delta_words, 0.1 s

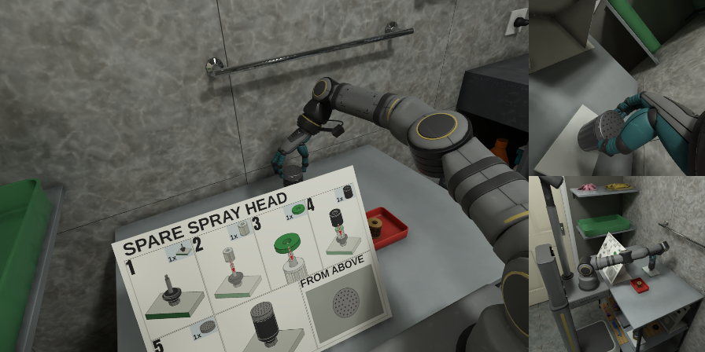R 30 448 689, 0 100 0, -97 0 -24, 49, tips 13 10 105, 18 72 106, 4 72 105. Base. Camera 575, -6 55 83, 99 10 0

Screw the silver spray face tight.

R right 1 up 1 cw 3 close 18t503539487i499471494m500485497 B500500500
